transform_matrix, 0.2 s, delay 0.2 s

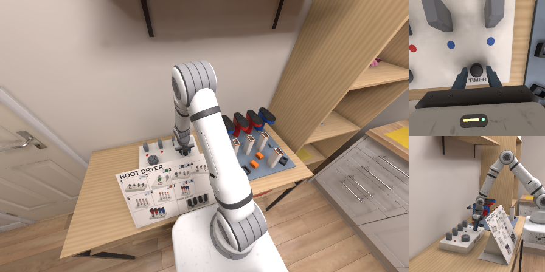R 538 88 80, 15 -1 -99, 0 -100 1, 44. Base. Head -17 47. Camera -1 127 792, 65 -20 -73, -29 -96 0
matrix: 0.989 0.003 0.146 0.538 0.004 -1.000 -0.008 0.088 0.145 0.008 -0.989 0.080; gripper: 0.044
base: 0.000 0.000 0.000
head: -0.297 0.821

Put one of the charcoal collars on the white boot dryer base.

matrix: 0.989 0.003 0.146 0.538 0.004 -1.000 -0.007 0.088 0.145 0.008 -0.989 0.091
